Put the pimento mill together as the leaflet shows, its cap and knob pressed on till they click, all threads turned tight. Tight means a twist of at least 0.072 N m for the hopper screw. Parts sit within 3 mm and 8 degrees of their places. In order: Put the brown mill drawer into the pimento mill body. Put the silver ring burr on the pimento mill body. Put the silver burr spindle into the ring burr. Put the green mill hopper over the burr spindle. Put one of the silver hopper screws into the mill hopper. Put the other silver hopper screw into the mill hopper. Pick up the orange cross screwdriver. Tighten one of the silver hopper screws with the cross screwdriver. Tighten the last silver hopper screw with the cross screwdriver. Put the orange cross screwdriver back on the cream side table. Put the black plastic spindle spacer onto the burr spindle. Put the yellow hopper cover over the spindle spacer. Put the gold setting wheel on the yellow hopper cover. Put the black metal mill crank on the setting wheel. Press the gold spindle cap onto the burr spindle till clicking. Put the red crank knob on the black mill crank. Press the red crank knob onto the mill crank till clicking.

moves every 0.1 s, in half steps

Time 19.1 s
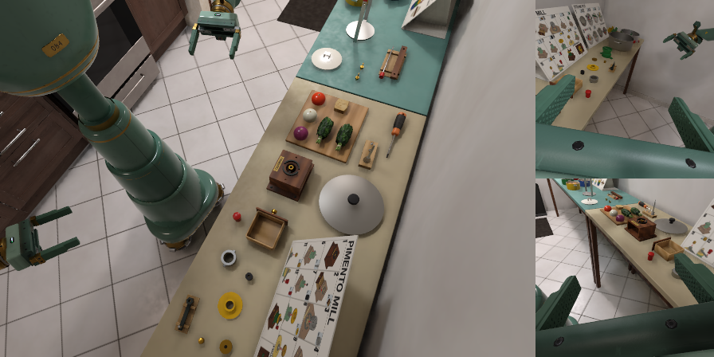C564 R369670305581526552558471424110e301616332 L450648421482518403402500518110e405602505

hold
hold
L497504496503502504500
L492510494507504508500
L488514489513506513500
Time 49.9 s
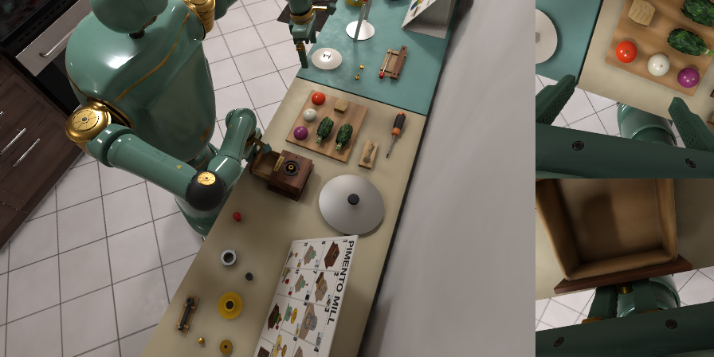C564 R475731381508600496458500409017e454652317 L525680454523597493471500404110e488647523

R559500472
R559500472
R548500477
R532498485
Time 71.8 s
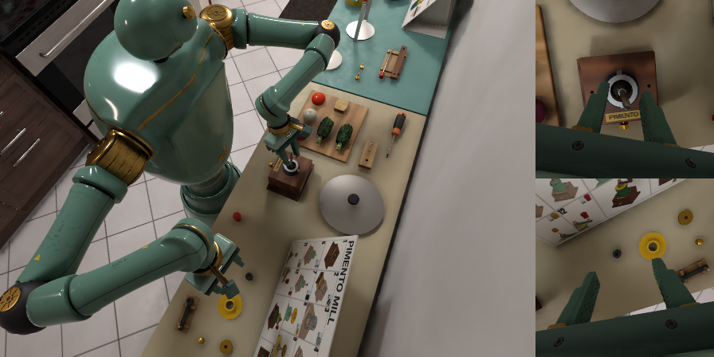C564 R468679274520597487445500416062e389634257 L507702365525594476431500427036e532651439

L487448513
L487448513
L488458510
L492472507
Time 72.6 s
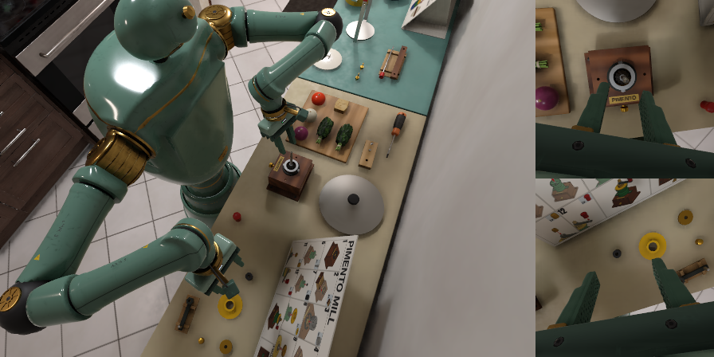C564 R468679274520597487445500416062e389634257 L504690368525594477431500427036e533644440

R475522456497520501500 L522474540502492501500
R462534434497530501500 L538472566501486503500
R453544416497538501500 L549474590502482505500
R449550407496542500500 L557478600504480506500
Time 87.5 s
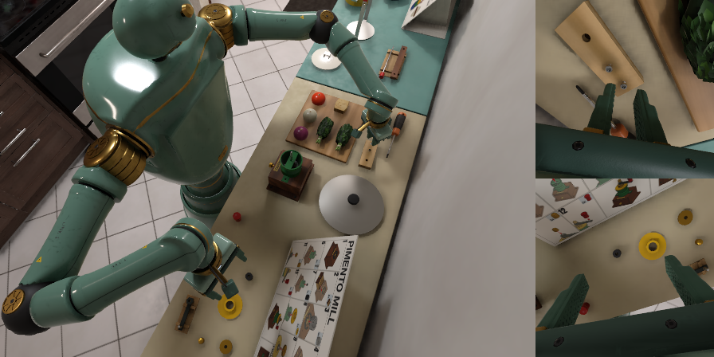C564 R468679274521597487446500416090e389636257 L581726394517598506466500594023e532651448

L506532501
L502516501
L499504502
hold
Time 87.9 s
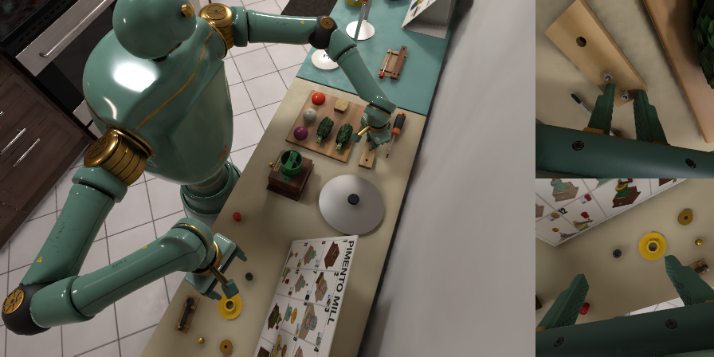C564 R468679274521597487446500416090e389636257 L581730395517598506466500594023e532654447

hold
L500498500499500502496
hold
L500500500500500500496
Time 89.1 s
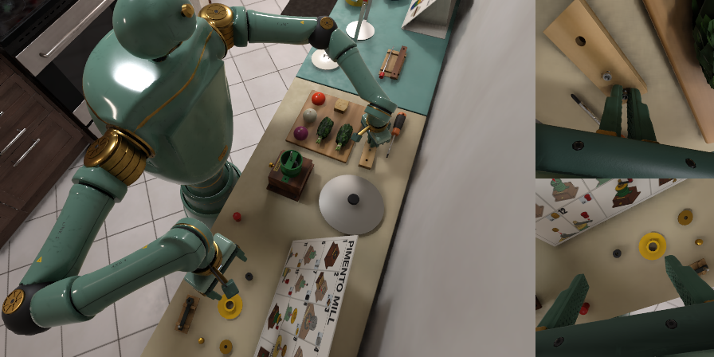C564 R468679274521597487446500416090e389636257 L581730395516599506466500594008e532654447

L500482500
L497466501498496499500
L487460498496482500500
L477462497493466501500
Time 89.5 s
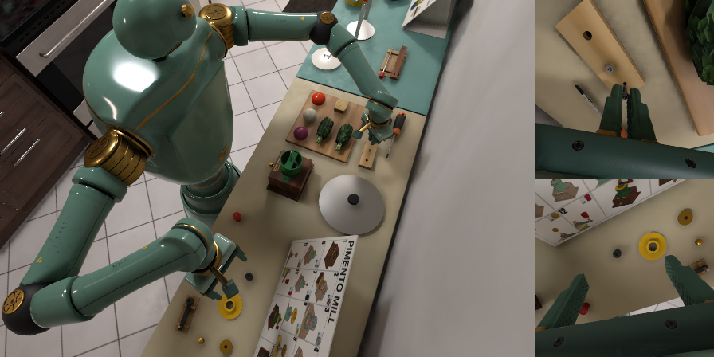C564 R468679274521597487446500416090e389636257 L580725394516599505460502592008e532651449

L465464494488444501500
L455468491486426502500
L451472491486418502500
L449476490485416503500
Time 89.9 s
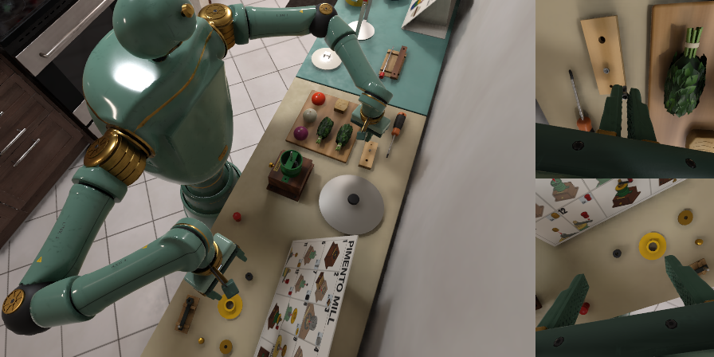C564 R468679274521597487446500416090e389636257 L572718393513599502421509561008e532649454

L449478490487416504500
L449480490487416507500
L449480490487416507500
L449480490488416505500
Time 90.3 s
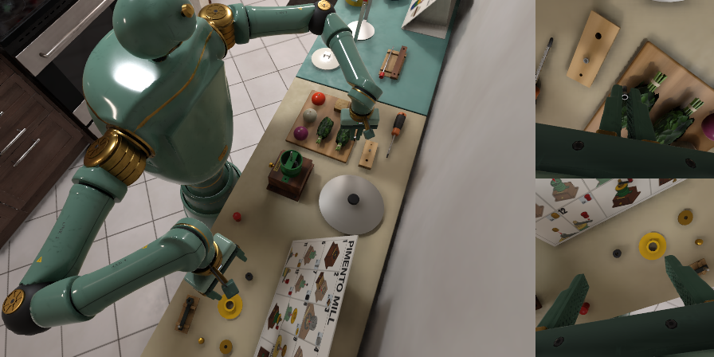C564 R468679274521597487446500416090e389636257 L561713390509600499400509501008e531650459

L447480489490414506500
L449480490491414509500
L449482490491416509500
L449482490491416509500
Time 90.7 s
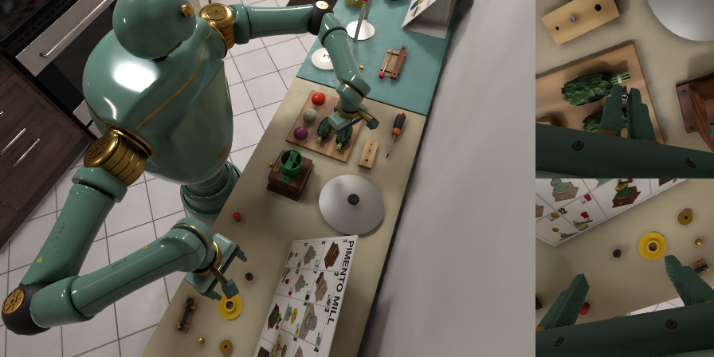C564 R468679274521597487446500416090e389636257 L549709388505600495419501441008e530653461

L449482490493416510500
L449482490494416512500e496526503
L447482489494416512500
L447482489495416513500
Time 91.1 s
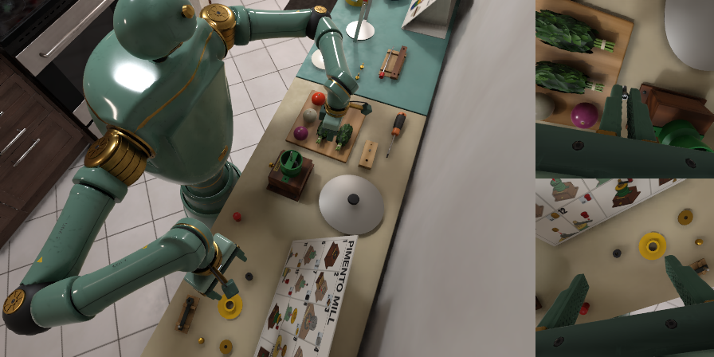C564 R468679274521597487446500416090e389637257 L538705386501600491470492405008e529658462

L449482490497416514500
L449484490497416514500
L449484490497416514500
L449484490499416515500
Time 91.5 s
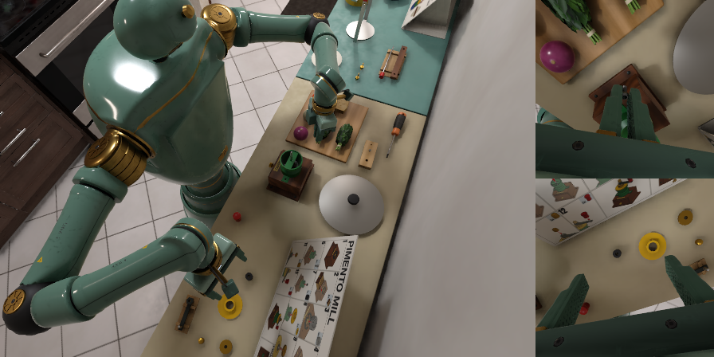C564 R468679274521597487446500416090e389637257 L527701384497599487533489406008e528663461

L449484490500416518500
L449484490500418518500
L454488490501424516500
L459498488502436514500e497522483
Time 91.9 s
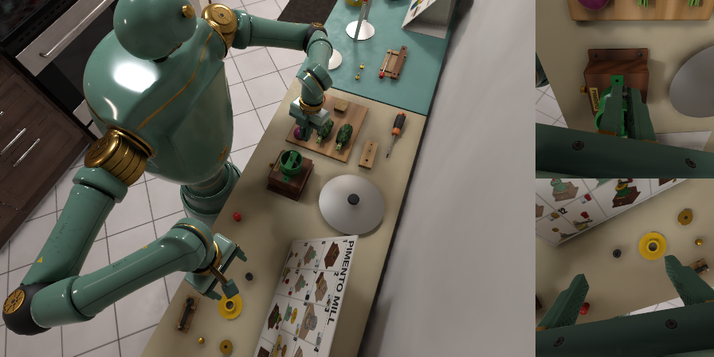C564 R468679274521597487446500416090e389637257 L517698381493598484582496443008e527669458

Re500494500 L471524486502462510500e496524487
L484548483
L488554483
R499500502 L491546487e491520495
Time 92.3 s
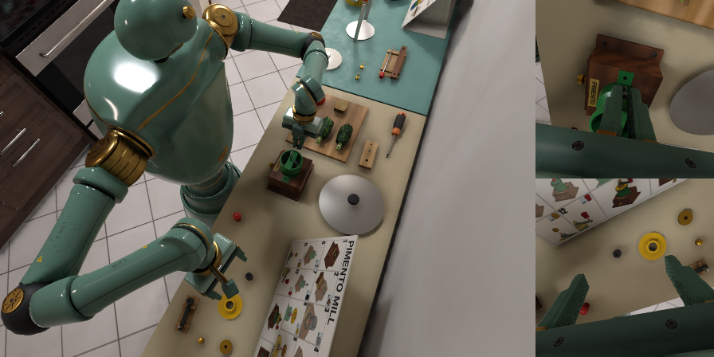C564 R468679274521597487446500416090e389636257 L512707378492598484590501457008e525675455

L496526491e496508498
hold
hold
hold
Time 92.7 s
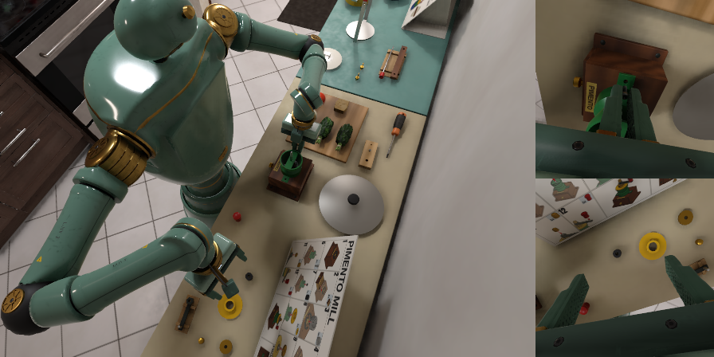C564 R468679274521597487446500416090e389636257 L512710377492598483590500457008e525676455

L499510497501498498500
L498518495502498496500e503496495
L499516497502500496500e504492496
L501510498e503492499
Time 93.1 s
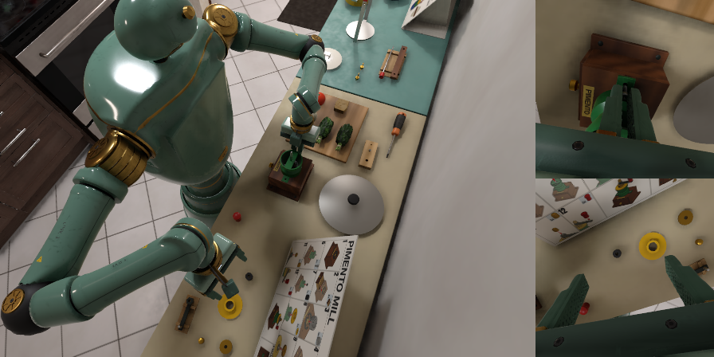C564 R468679274521597487446500416090e389636257 L512713376494599485591499458008e525676454

L500512500
L499514502
L499510502
hold
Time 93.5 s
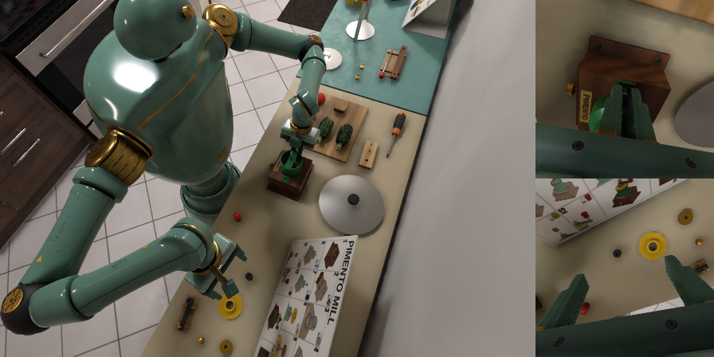C564 R468679274521597487446500416090e389636257 L512716376494599485591499458008e525676455

hold
hold
L500508500
L500514500
L497510501
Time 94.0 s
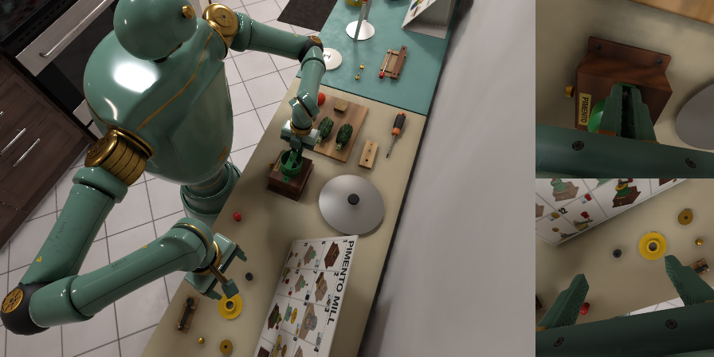C564 R468679274521597487446500416090e389636257 L512717376494599484591499458008e524677455

L500504500
hold
hold
L500504500500500500512
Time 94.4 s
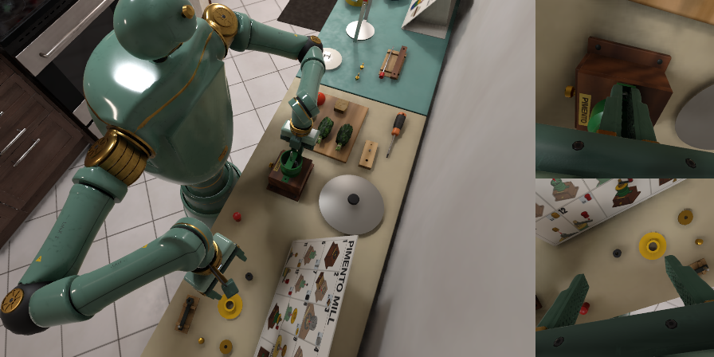C564 R468679274521597487446500416090e389636257 L512717376494599484591499458008e524677455

hold
hold
hold
L498492504
L501470507
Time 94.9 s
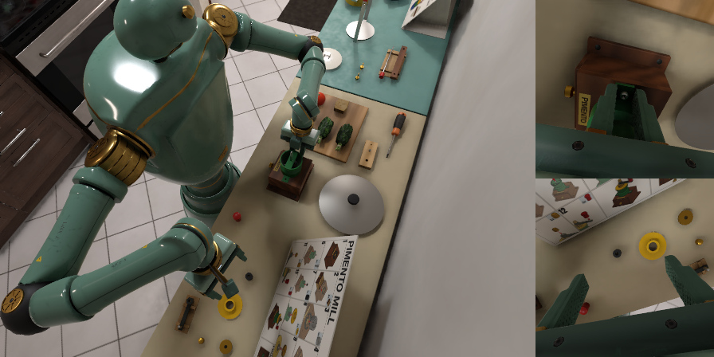C564 R468679274521597487446500416090e389636257 L512717376494599485591499458020e524677455

L504438509
L505412512
L504400511
L503398508
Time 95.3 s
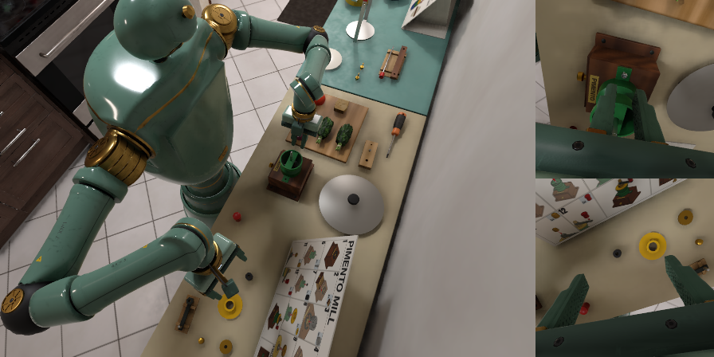C564 R468679274521597487446500416090e389636257 L513700378494599484591499458020e528667455

L500408504
L500430500
L500458500
hold
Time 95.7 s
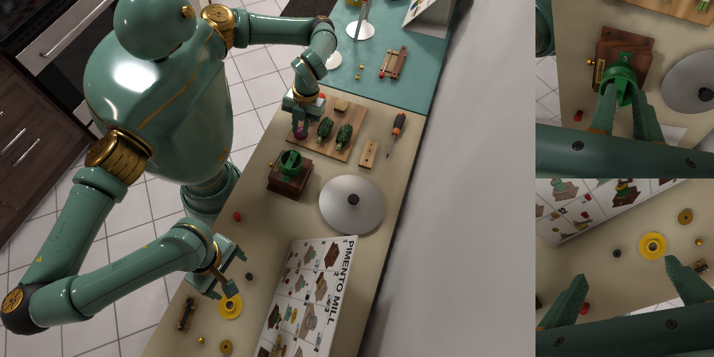C564 R468679274521597487446500416090e389636257 L513685379494599485591499458020e531658453

hold
hold
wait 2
L498500499
hold
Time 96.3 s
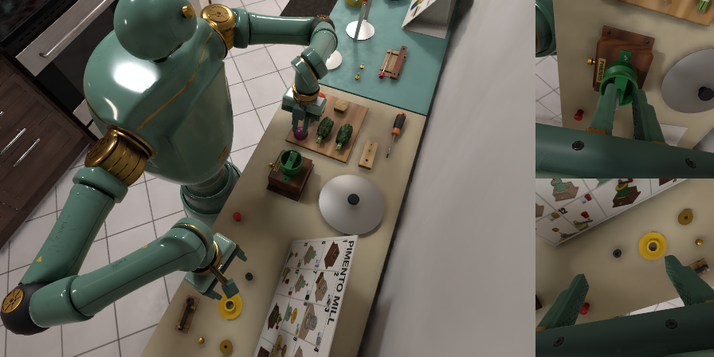C564 R468679274521597487446500416090e389636257 L513684379494599485591499458020e531658453

hold
hold
B500500497
B498502489
B496505477
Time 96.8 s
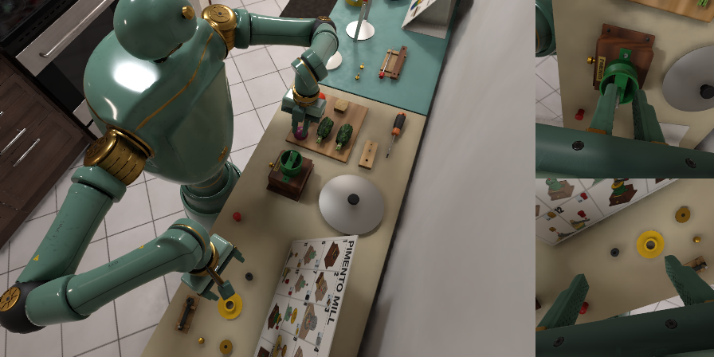C564 R465679273520597487444500417090e387636258 L512684377493599485590499455020e532658451

B495508465
B494510454
B492512444
B491514436
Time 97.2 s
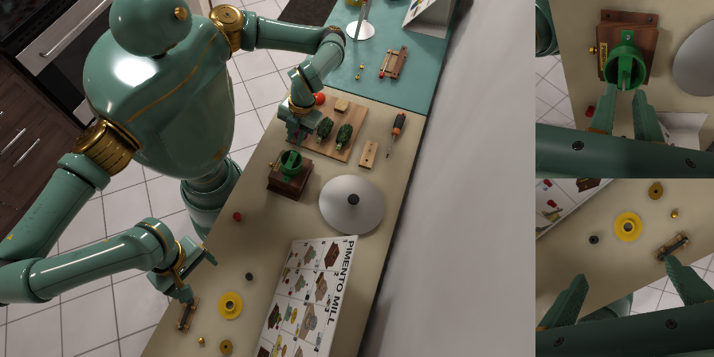C564 R446679273518597484432500427090e368636268 L508684368491599486582499443020e537658440

B490515429
B489516425
B489517423
B489517423
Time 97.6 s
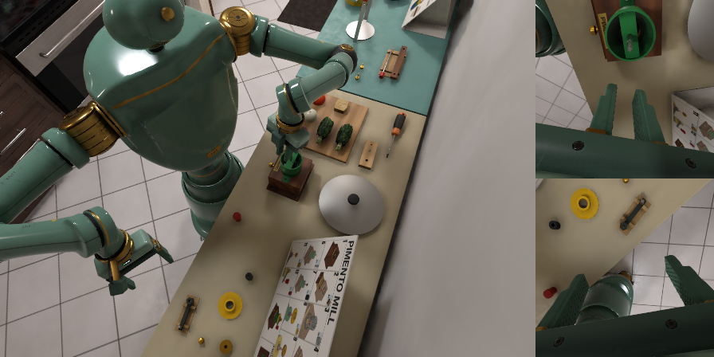C564 R416679278514597480417500444090e340636289 L499684356488599488567499426020e544658420

B489516426
B490515430
B491514436
B492513444
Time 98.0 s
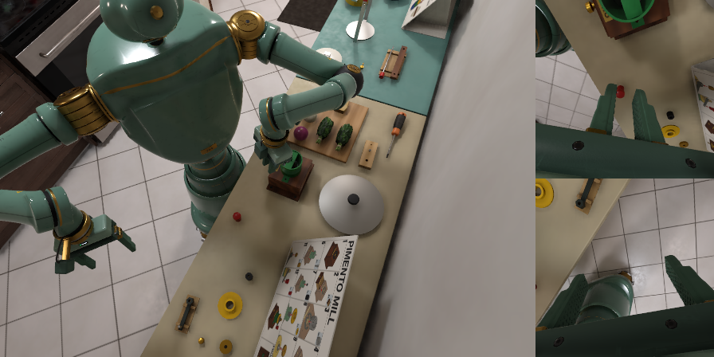C564 R392679288510597478408500462090e319636315 L488684348486599491550499414020e545658400

B493510453
B495507464
B496505477
B498503489
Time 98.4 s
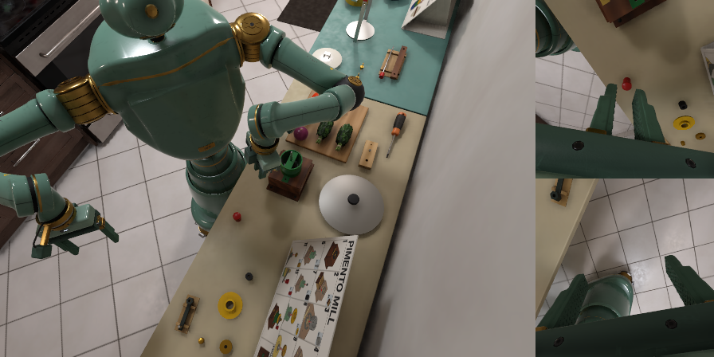C564 R381679294508597477404500471090e310636331 L483684345485599492542499409020e544658390

hold
hold
hold
hold
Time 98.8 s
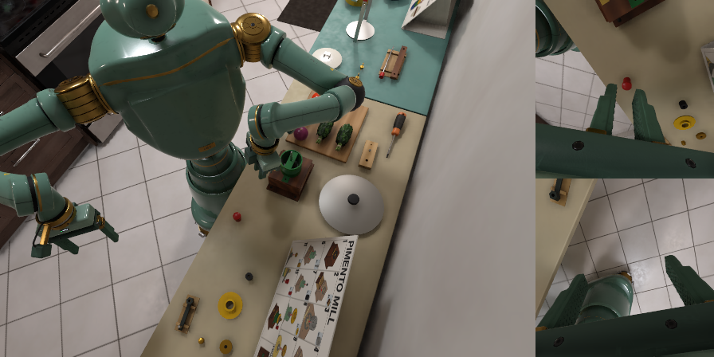C564 R381679294507597477404500471090e310636332 L483684345485599492542499409020e545658389

hold
hold
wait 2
L520496510497520496503
L542496519496542494500
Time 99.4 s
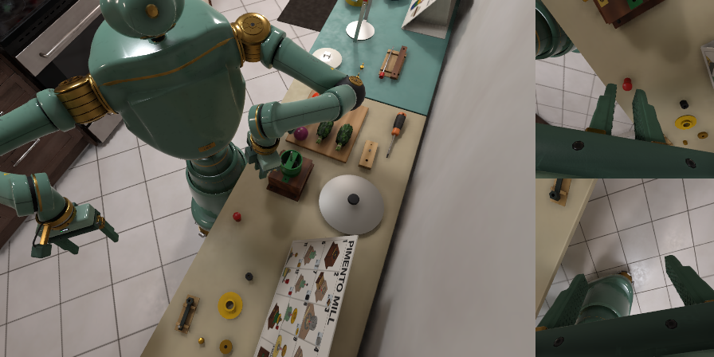C564 R381679294507597477404500471090e310636331 L484684345486599492537498407023e546657391

L565502531496562491500
L579512538495578488500
L587518542495586488500
L589522541496588487500
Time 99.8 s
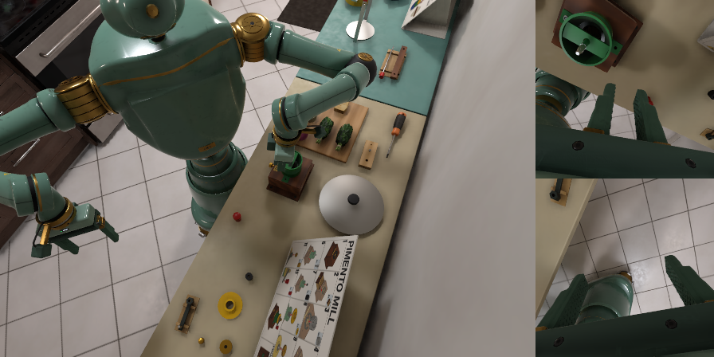C564 R381679294507597477404500471090e310636332 L501687353491599495482494402023e554651406

L589524541497588487500
L587526542499588488500
L587528540501588489500
L587528540501588489500
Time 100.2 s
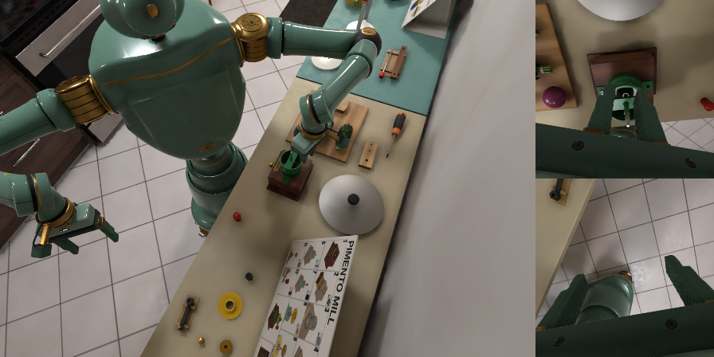C564 R381679294507597477404500471090e310636332 L520693361497600498425497434023e558647424

L589530541503588490500
L588532543505590491500
L587532542506590492500
L587532540506588492500
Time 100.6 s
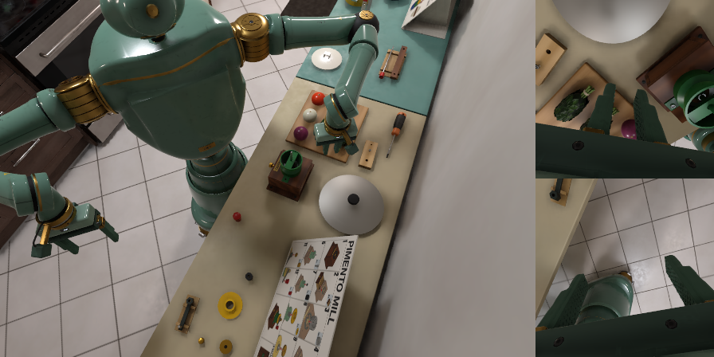C564 R381679294507597477404500471090e310636332 L539700370503600501400503494023e558645439

L587534540508588493500
L588534543510588494500
L588536543512588495500
L587538540513588493500
